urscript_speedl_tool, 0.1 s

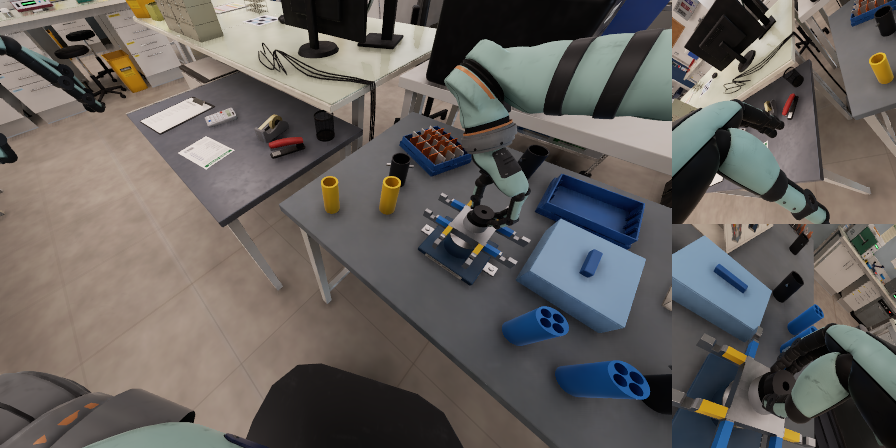R 243 315 250, 1 100 0, 46 0 -89, 21, tips 9 23 104, 19 53 104, 4 60 106. L -316 115 231, 0 100 0, -26 0 -96, 81, tips 13 10 103, 18 -89 104, 3 -90 105. Base. Camera 439, -5 80 59, 100 6 0

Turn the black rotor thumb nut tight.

speedl(in_tool([0.000, 0.000, 0.000, 0.00, 0.00, 0.00]), a=5) # right
rq_move(235) # right
set_thumb([0.000, 0.000, 0.000]) # right
set_index([0.004, 0.012, -0.002]) # right
set_middle([0.002, 0.006, 0.010]) # right
speedl(in_tool([0.000, 0.000, 0.000, 0.00, 0.00, 0.00]), a=5) # left
rq_move(0) # left
set_thumb([0.000, 0.000, 0.000]) # left
set_index([0.000, 0.000, 0.000]) # left
set_middle([0.000, 0.000, 0.000]) # left
set_base([0.000, 0.000, 0.00])
